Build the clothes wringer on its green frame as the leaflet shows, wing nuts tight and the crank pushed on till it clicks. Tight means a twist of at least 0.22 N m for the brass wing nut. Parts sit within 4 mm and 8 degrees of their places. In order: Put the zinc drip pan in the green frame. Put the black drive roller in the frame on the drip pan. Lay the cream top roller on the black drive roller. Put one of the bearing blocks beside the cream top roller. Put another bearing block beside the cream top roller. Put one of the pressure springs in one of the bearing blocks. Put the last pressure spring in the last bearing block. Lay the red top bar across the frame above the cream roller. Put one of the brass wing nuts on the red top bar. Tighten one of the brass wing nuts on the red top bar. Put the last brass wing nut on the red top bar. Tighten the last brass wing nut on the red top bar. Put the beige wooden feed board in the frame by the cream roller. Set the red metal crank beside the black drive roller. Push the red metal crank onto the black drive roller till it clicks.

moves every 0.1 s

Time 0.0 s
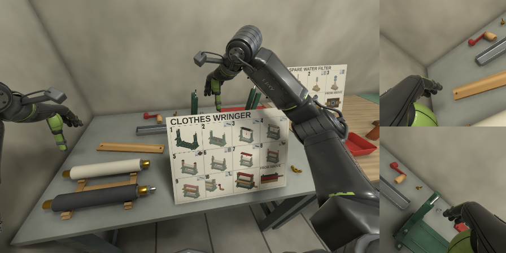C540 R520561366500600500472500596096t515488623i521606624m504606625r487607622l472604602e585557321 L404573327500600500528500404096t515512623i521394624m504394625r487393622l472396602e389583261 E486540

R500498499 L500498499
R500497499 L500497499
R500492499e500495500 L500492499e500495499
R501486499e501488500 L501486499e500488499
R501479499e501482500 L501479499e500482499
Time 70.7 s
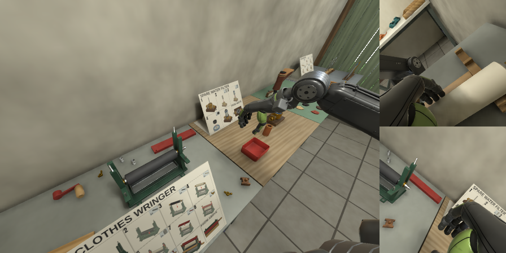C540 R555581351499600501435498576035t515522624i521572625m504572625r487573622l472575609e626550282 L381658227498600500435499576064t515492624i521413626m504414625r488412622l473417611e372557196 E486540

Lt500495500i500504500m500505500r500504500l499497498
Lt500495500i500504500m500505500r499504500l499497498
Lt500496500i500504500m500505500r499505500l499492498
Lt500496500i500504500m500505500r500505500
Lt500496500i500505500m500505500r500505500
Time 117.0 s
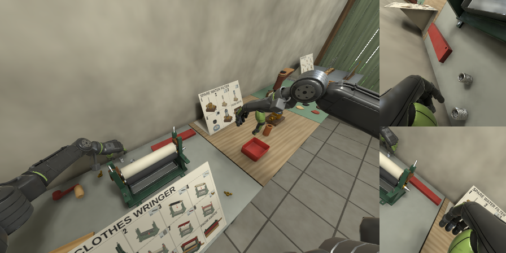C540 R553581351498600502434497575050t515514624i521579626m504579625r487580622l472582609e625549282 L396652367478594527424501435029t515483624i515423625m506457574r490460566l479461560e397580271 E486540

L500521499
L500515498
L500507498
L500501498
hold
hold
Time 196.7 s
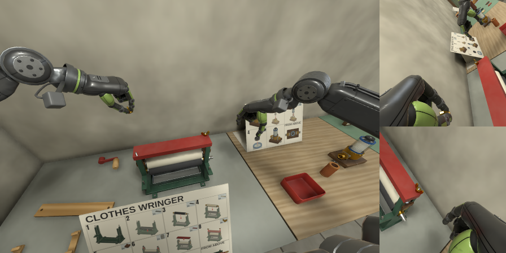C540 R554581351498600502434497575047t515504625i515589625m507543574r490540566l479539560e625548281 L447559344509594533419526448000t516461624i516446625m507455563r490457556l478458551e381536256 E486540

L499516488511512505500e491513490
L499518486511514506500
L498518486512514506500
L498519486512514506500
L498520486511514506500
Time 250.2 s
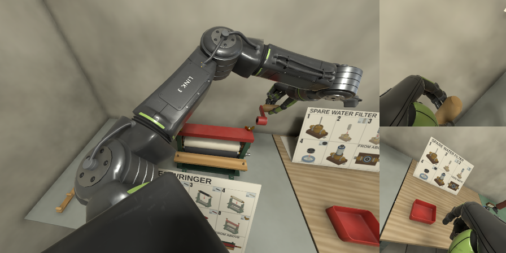C545 R635580228501600503545497589047t515504625i515589625m507543574r490540566l479539560e598547136 L582581362468593518485514402026t516474624i524434625m506433625r490457556l478458551e517525335 E553545

L535536495501498500500
L529540496
L522544498500500500500
L515547500500499500500
L506549503
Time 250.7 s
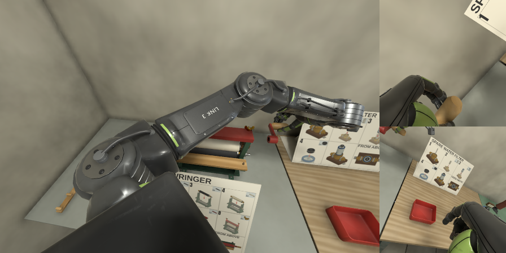C545 R634580228501600503545497589047t515504625i515589625m507543574r490540566l479539560e597547136 L597602360466593518488514402026t516474624i524434625m506433625r490457556l478458551e535546323 E553545

L498550504
L489550505501500500500e502530497
L483547505501499500500e497525501
L481537504e495521506
L482525503e493518509
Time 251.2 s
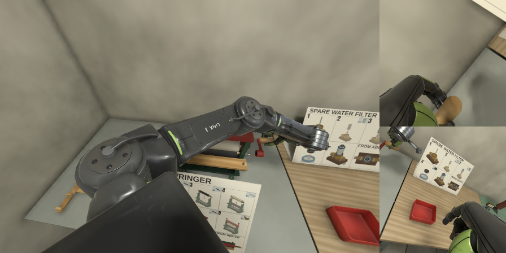C545 R634580228501600503545497589047t515504625i515589625m507543574r490540566l479539560e597546136 L593630362466592518490516402026t516475624i524434625m506434625r490457556l478458551e534560323 E553545

L488512502e495513506
L495503501e499508501
L498498500500499500500e502504497
Le504502496
hold
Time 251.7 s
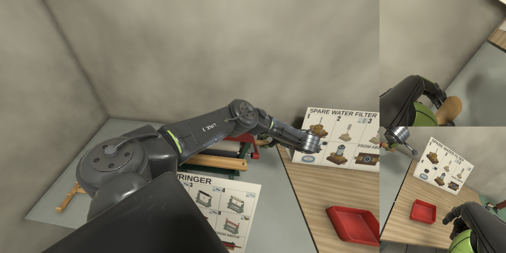C545 R635580228501600503545497589047t515504625i515589625m507543574r490540566l479539560e597547136 L590634363466592518491516402026t516475624i524434625m506434625r490457556l478458551e533563325 E553545

hold
hold
hold
L497498500
L496498500
hold
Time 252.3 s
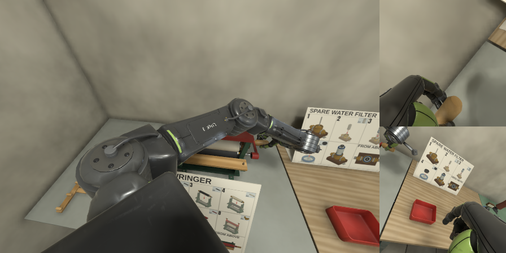C545 R635580228501600503545497589047t515504625i515589625m507543574r490540566l479539560e597547136 L590634363466592518491516402026t516475624i524434625m506434625r490457556l478458551e532562325 E553545

hold
hold
L499497500499501501500
L499497499500501503500
L499497499500501503500
L499498499500501503500
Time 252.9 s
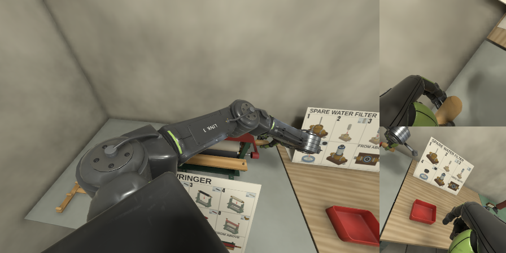C545 R635580228501600503545497589047t515504625i515589625m507543574r490540566l479539560e597547136 L590634363463591518489515402026t516475624i524434625m506434625r490457556l478458551e533563324 E553545

L498498500500501502500
hold
Lt500477493
hold
hold
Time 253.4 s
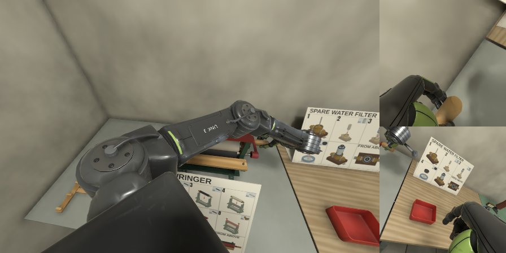C545 R635580228501600503545497589047t515504625i515589625m507543574r490540566l479539560e597547136 L590634362461590519488515402026t516475624i524434625m506433625r490457556l478458551e534563323 E553545

hold
L496498500
L494498500
L493498501
L492498501
L492497501
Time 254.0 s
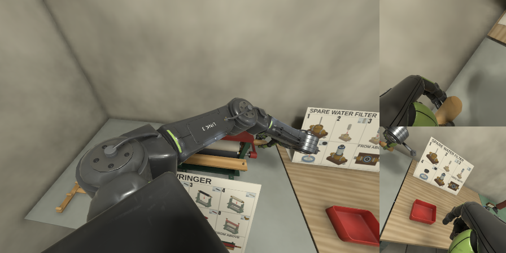C545 R635580228501600503545497589047t515504625i515589625m507543574r490540566l479539560e597547136 L588634363462590519488515402026t516475624i524434625m506433625r490457556l478458551e532562326 E553545

L492497501
L491497501
L490498501
L491498501
L494498500
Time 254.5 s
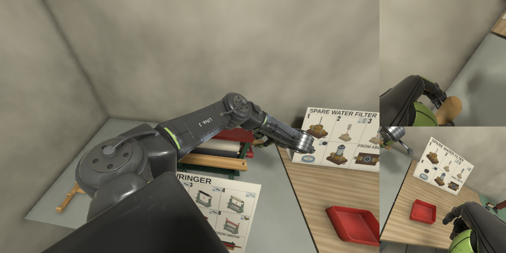C545 R635580228501600503545497589047t515504625i515589625m507543574r490540566l479539560e597547136 L584634363462590519488515402026t516475624i524434625m506433625r490457556l478458551e529560330 E553545

hold
hold
L498507499499500500500t500479494i499510497m500509497
L497516499497500500500t500483496i499508498m500507498
L497520496496500500500t500485496i499507498
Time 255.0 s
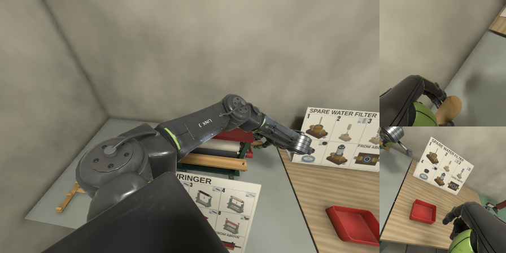C545 R635580228501600503545497589047t515504625i515589625m507543574r490540566l479539560e597547136 L583637363462591517488513402026t515474624i524433626m507432626r490457556l478458551e529563329 E553545

L497521493497500501500t500488497m499508497
L497520490497501501500t501490498i499507498m499507497
L496518488497500500500t502492498
L495515485496500500500
L495514482496500500500t502494499
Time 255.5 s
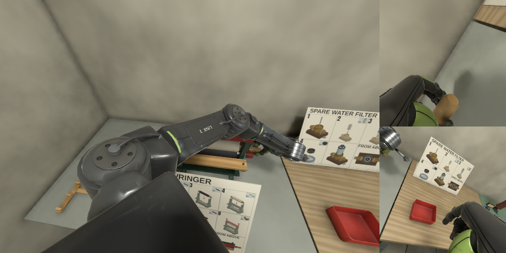C545 R634580228500600503545497589047t515504625i515589625m507543574r490540566l479539560e597547135 L583648358461591511488507401024t515471623i524434625m507431626r490457556l478458551e529569327 E553545

L495512480497500500500t501496500m499508498e504505493
L495509478497500500500i498506499e504504494
L495505476496500501500i498505499
L494502475496500501500t500498499i499505499m499509497
L494498476
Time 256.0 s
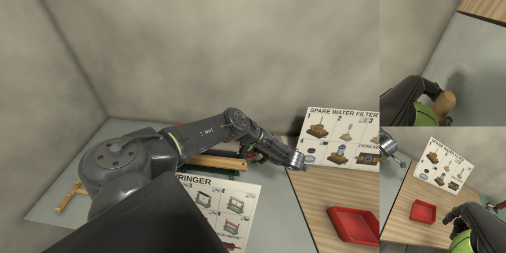C545 R634580228500600503545497589047t515504625i515589625m507543574r490540566l479539560e596547134 L581655347460592505487500401023t516467623i524430626m507427628r490457556l478458551e529571325 E553545

L495494478498500500500
L497493486m499509497
Lt498495499i499505499m500508498
Lm500506498
Lt498492498
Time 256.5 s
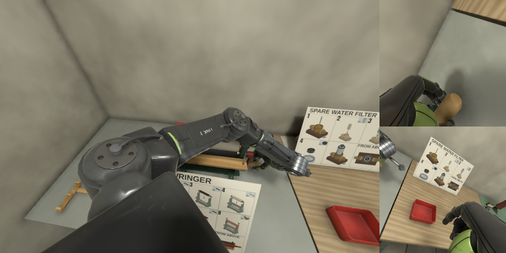C545 R634579228501600503545497589047t515504625i515589625m507543574r490540566l479539560e597546136 L581655342460592503487497401027t517473624i524432626m507430627r490457556l478458551e530571326 E553545

L498497500t498494498i499504499m500504498
Lt500498500i500501500m500501500
Lt500501500i500499500m500499500
Lt500503500i500497500m500497500
Lt500505500i500495500m500495500
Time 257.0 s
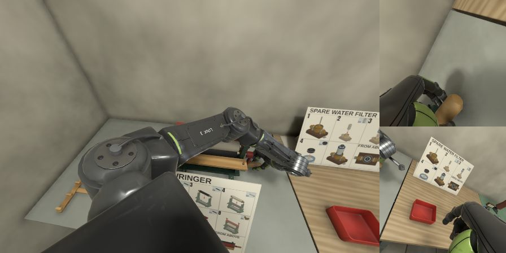C545 R634579228501600503545497589047t515504625i515589625m507543574r490540566l479539560e597546136 L581654342460592503487498401032t517475624i524429626m507428627r490457556l478458551e530571326 E553545

Lt499515500i499485499m500487499r500502504l501502503
L499499500t499513500i499488499m500490499r500501503l501503505
Lt499508500i499493499r500502507l500502507
Lt499502500m500499499r500500504l500501506
Li500501500r500500504
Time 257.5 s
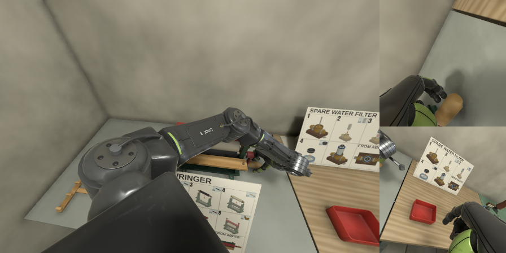C545 R635580229501600503545497589047t515504625i515589625m507543574r490540566l479539560e598546136 L581654342460592503487498401056t516488624i523417625m507418625r490459563l479461559e530571326 E553545

Lr500500502l500500502
Lr500500502
L499498500
L502493500r500501501
L506486499r500501501
L507480499
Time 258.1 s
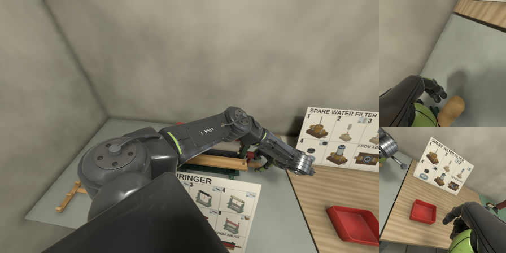C545 R635580229501600503545497589047t515504625i515589625m507543574r490540566l479539560e598546136 L583651342460592503487498401055t515488624i523418625m507418625r490460566l478461560e531570325 E553545

L506476499
L506476499
L504479499
L502487500
hold
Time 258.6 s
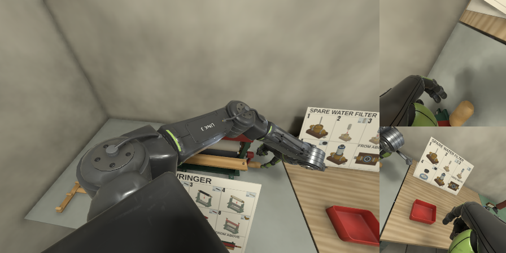C545 R635580229501600503545497589047t515504625i515589625m507543574r490540566l479539560e598546136 L586642342460592503487498401055t515488624i523418625m507418625r490460566l478461560e532565326 E553545

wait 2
Ri500501500m500500501
Rt500496500i502505501m499501512
Rt500491500i505511500m498515535
Rt500487499i506513499m499538547
Rt500488498i506511498m501558536
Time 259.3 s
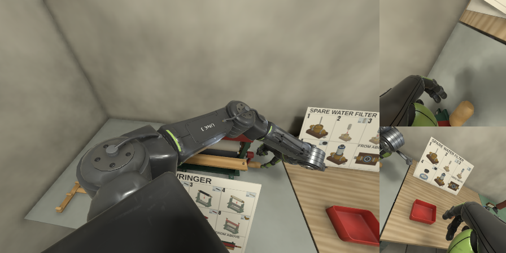C545 R635580229501600503545497589077t515493624i521602625m505567618r490540566l479539560e598546136 L586642342460592503487498401055t515488624i523418625m507418625r490460566l478461560e532565326 E553545

Rm502547516
Rm501528502
hold
hold
hold
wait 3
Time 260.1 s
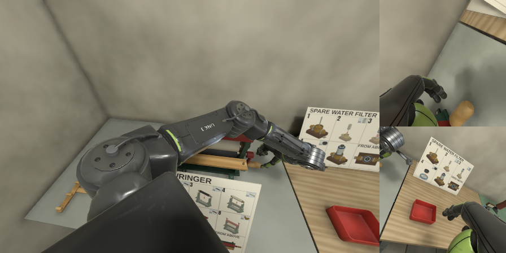C545 R635580229501600503545497589096t515488623i523606624m506606625r490540566l479539560e598546136 L586642342460592503487498401055t515488624i523418625m507418625r490460566l478461560e532565326 E553545

R491503514500500501500t500516501i500485501m500489500 L498483504499502498500e495486508
R484508528t500517501i500484501m500488500 L498466509497506497500
R479510539501500503500t500515501i501487500m500488500 L499454513495509496500
R477511544501500505500t500512500i501489500m500488500 L498451513494511495500
R476512546501500505500t500508500i500494500m500488500 L498447512494513494500e476468523
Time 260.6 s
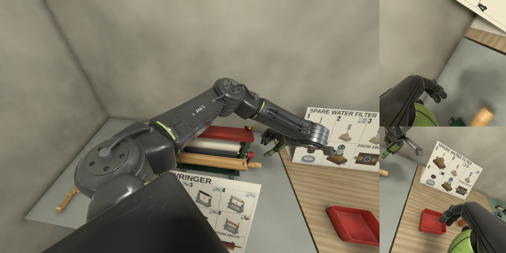C545 R626584243495600503545499590068t515506624i524588625m506591625r490540566l479539560e605543145 L586625346466594502475493403055t515488624i523418625m507418625r490460566l478461560e524552335 E553545

R476512546502500506500i500494500m500495500e521489536 L496446511494515494500e473467521
R476511545502500506500m500495500e520491540 L494446511495516494500
R476510545502500506500t500508500i500495500r500500499l500500499e518491542 L492447510495516494500
R475511546502500507500t500501500i500499500r500500501l501500500 L488449510495516495500
R476511546502499507500t500499500r500500501 L485451510495516495500
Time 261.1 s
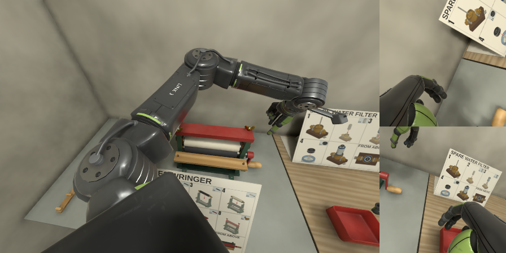C545 R611592270481598505544504590051t515515624i524580625m506582625r490540566l479539559e614537167 L582594352478598502444489418055t515488624i523418625m507418625r490460566l478461560e505536345 E553545

R476511546502499508500r500500501 L481453509495517494500
R477511546502500508500i500501500 L476456508496517494500
R477511546502500508500e506504548 L470461507496516495500e453492512
R476511545502500508500 L464468506497516495500
R477511545502500507500 L458477506497516495500
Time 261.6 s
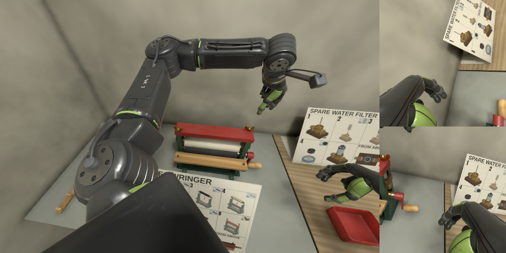C545 R599598292467594507542508590054t515512624i524582625m506582625r490540566l479539560e618540192 L570576355488599501423491437055t515488624i523418625m507418625r490460566l478461560e480532351 E553545

R477512545502500507500 L453487506497516495500
R478513545502500508500e495515547 L450497506497516495500
R478513544502500508500e492515546 L448505506498516495500
R478514544502500507500 L449511506498515496500
R479515544502500507500 L452514507499514496500
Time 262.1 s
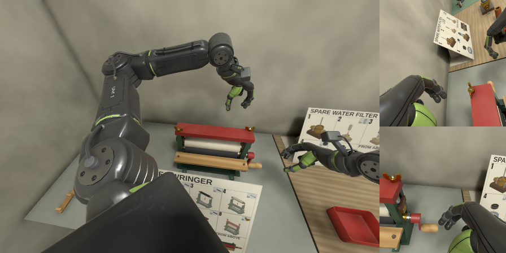C545 R585607319453588508540513591054t515512624i524582625m506582625r490540566l479539560e615547216 L541577358499600499406499465055t515488624i523418625m507418625r490460566l478461560e447542350 E553545

R480517543502500507500 L460512507500511497500
R481518542502500506500 L470507505500508498500
R483522539502500506500e476527539 L485502502
R485525534502500505500e474528536
R490525524502500504500e478525525 L500498499
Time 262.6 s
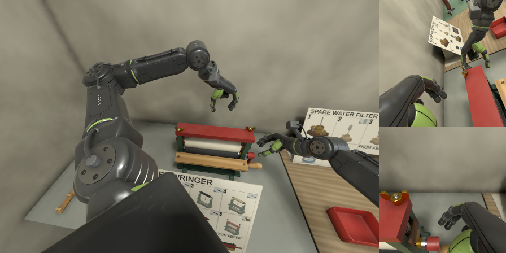C545 R575618340442581509537516591054t515512624i524582625m506582625r490540566l479539560e603562236 L531580360502600499403501474055t515488624i523418625m507418625r490460566l478461560e434548344 E553545

R494522513501500502500
R498512503
R499502499501500500500
hold
hold
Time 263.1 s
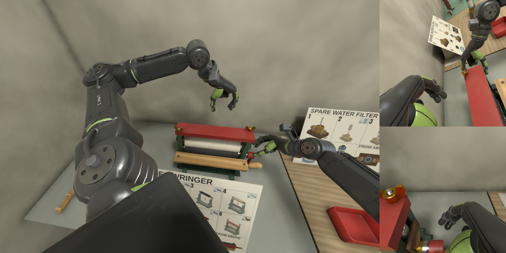C545 R574623343441580510537516592054t515512624i524582625m506582625r490540566l479539560e599567240 L531579360502600499403501474055t515488624i523418625m507418625r490460566l478461560e434548344 E553545

hold
hold
R500498498 L501499498
R501498497 L502499497
hold
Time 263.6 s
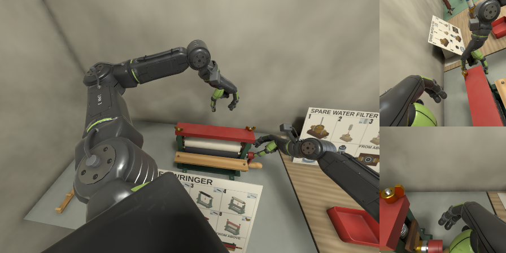C545 R574623343441580510537516592054t515512624i524582625m506582625r490540566l479539560e599567240 L532580360502600499403501474055t515488624i523418625m507418625r490460566l478461560e434548344 E553545

hold
hold
R499505498
R499512497
R499515497
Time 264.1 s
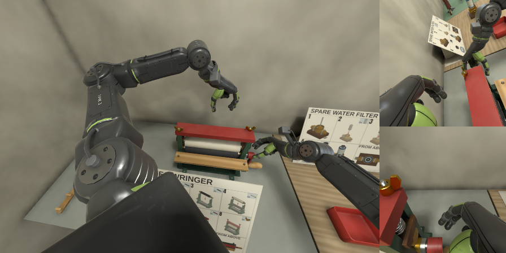C545 R574626342441580510537516592054t515512624i524582625m506582625r490540566l479539560e599568240 L532580360502600499403501474055t515488624i523418625m507418625r490460566l478461560e434547344 E553545

R500515497
R500514497
R499511497
R499506497
R499501498
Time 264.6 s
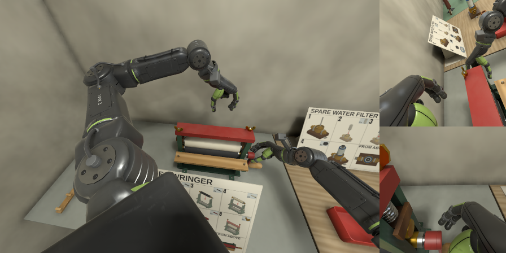C545 R574633342441580510537516592054t515512624i524582625m506582625r490540566l479539560e597573240 L532580360502600499403501474055t515488624i523418625m507418625r490460566l478461560e434547344 E553545

hold
hold
Rt500505500i500495500m500495500
hold
Rt500505500i500495500m500495500
Rt500504500i500495500m500495500
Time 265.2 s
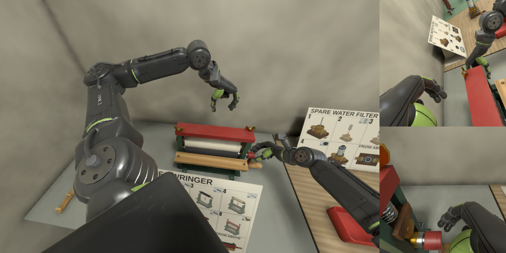C545 R574633342441580510537516592044t515517624i524576625m506576625r490540566l479539560e597573240 L532580360502600499403501474055t515488624i523418625m507418625r490460566l478461560e434547344 E553545

Rt500504500i500495500m500495500
Rt500504500i500495500m500495500
Rt500504500i500495500m500495500
Rt500504500i500495500m500495500
Rt500504500i500495500m500495500
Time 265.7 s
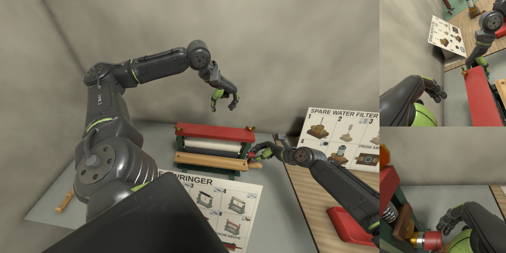C545 R574633342441580510537516592030t515523624i524568625m506568625r490540566l479539560e597573240 L532580360502600499403501474055t515488624i523418625m507418625r490460566l478461560e434547344 E553545

Rt500504500i500495500m500495500
Rt500501500i500495500m500495500
Rt500499500i500501500m500495500
Rm500495500
Rm500495500
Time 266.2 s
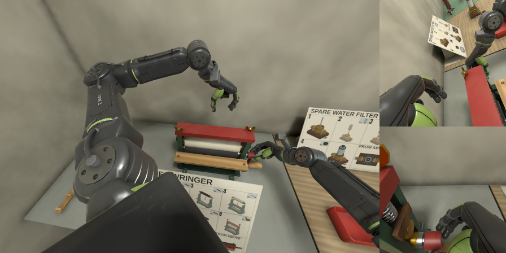C545 R574633342441580510537516592026t515523625i524567626m506561626r490540566l479539560e597573240 L532580360502600499403501474055t515488624i523418625m507418625r490460566l478461560e434547344 E553545

Rt500502500i500499500m500499500
Rt501519496i499490498m500492496r500500498l500500499
Rt503530490i498485495m500487492r500500497l500500497
Rt502526492i498487496m500487493
Rt503529489i498486495m499484491r500500497l501500497
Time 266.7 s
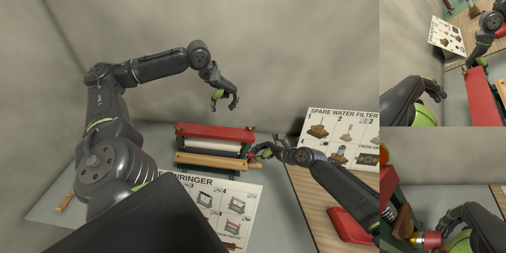C545 R574633342441580510537516592022t515526624i524566625m507561626r490540564l479539557e597573240 L531580360501600499403501474055t515488624i523418625m507418625r490460566l478461560e434547344 E553545

Rt503533487i497483494m498481490r500500497
Rr500500497l500500498
Rt504532487r500500497l500500498
Rt506534486i498482494l500500498
Rt505532487i498483494r500501497l500501498
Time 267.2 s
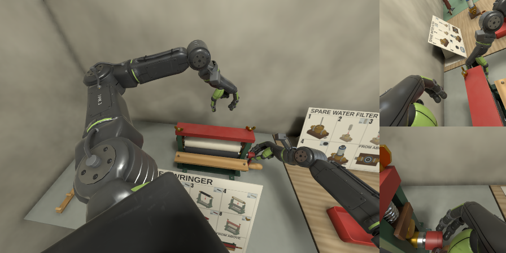C545 R574633342441580510537516592021t514527624i523566625m503561626r490540559l479540554e597573240 L532580360502600499403501474055t515488624i523418625m507418625r490460566l478461560e434548344 E553545

Rt505534486i498482494l500501498
Rt506538482i497478492m502483490l500501498
Rt506542479i496474490m502491496r500501498
Rt506543477i496473488l500501499
Ri495472488m502495498r499501499
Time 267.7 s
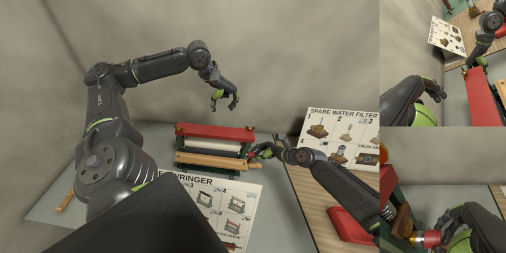C545 R575633342442581510537516591013t516529623i530565625m506549620r490541556l478541551e597573240 L532580360501600499403501474055t515488624i523418625m507418625r490460566l478461560e434548345 E553545

Rm500495498r499502499
hold
hold
hold
R496499500503500500500i492471487m500496498
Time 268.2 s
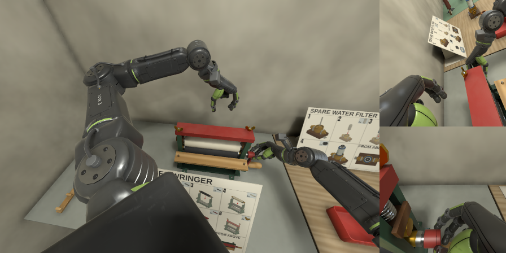C545 R575633342442581510537516592012t513531623i528566625m505550621r490543556l478542551e597573240 L531580360502600499403501474055t515488624i523418625m507418625r490460566l478461560e434548345 E553545

R494499501505500499500
R490499501504500500500
R487500502t509541478m500498500
R484501503
R482501503
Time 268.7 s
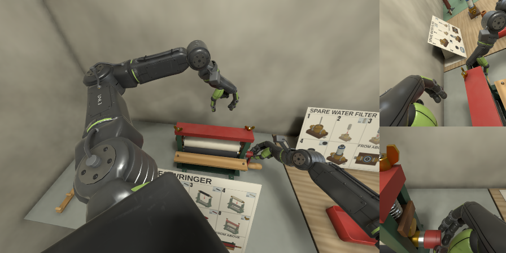C545 R572633342443581514538511592013t513531623i518568625m505549620r490543556l478542551e597573239 L531580361501600499403501474055t515488624i523418625m507418625r490460566l478461560e433548345 E553545

R481501502t507541478i502473490m500491494
R479501503
R479501503
R480501503
hold
hold
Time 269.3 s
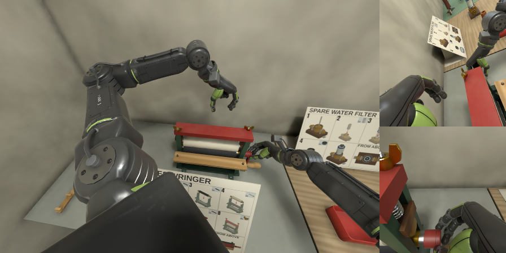C545 R571633343443581515539511592012t513531623i525568626m506550619r490543556l478542551e597572240 L531580360501600499403501474055t515488624i523418625m507418625r490460566l478461560e432548345 E553545

R484501502
R489501501
R493501501
R497501500
R501501500t508540478i495473489m500500501
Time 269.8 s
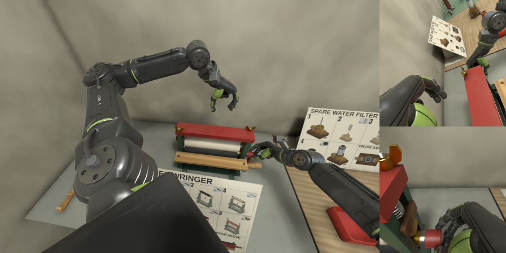C545 R573633342442580514538511592008t512532622i525568626m505542615r490543556l478542551e598573239 L531580360502600499403501474055t515488624i523418625m507418625r490460566l478461560e434548345 E553545

R504501500t509539479m500499501
R504501500 L501499499
hold
hold
hold
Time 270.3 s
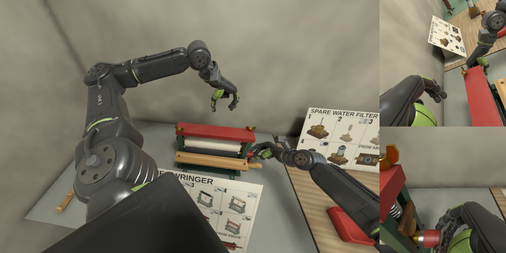C545 R574633342441580514537511592008t514531623i525568626m505542617r490543556l478542551e598574239 L532580361502600499403501474055t515488624i523418625m507418625r490460566l478461560e435548345 E553545

R501501500t505532486i496480493m500499499
R500501500t501511497i499493499
R500501500t500499500i500501500m500501500
R501499500t500497500i500503500m501504501e499497502
R506491498t500497499i500505499m501506501
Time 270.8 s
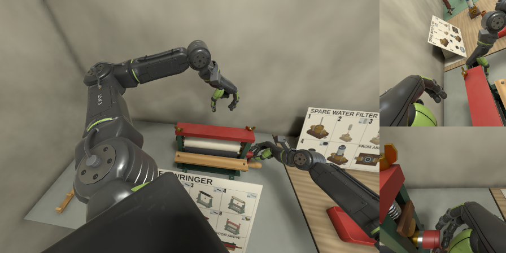C545 R573633342442580514537511592014t514527623i525569626m506543617r490543556l478542551e598574239 L532580360501600499403501474055t515488624i523418625m507418625r490460566l478461560e434548345 E553545

R514481495t500487500i499516499m502523505r500498504l501498502
R522473492t501481501i499515500m502528507r500499504l501497503
R528470490t501486501i499508500m501527506r500498507l500499504
R533468490t501495501i499500500m499518503r500500504l500499503
R535468490r500500504
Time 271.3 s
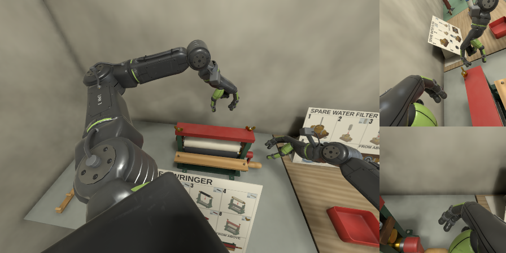C545 R588618339442580514537511592055t515511624i524583625m507578624r490541563l478539556e603568234 L531580360502600499403501474055t515488624i523418625m507418625r490460566l478461560e434548344 E553545

R530472492m499505501r500500502l500500502
R523478494i500499500r500500502l501500502
R512487495r500500502
R504494497l501500502
Rr500499501
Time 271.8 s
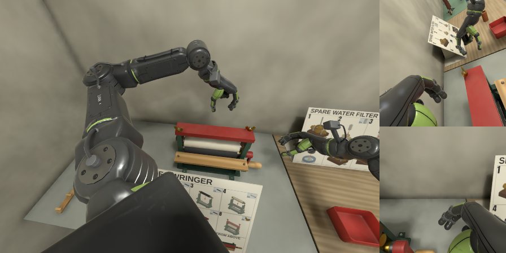C545 R596611337442580514537511592055t515511624i524582625m507581625r490541566l479539558e605564232 L531580360502600499403501474055t515488624i523418625m507418625r490460566l478461560e434548344 E553545

hold
Rl500500501
hold
hold
hold
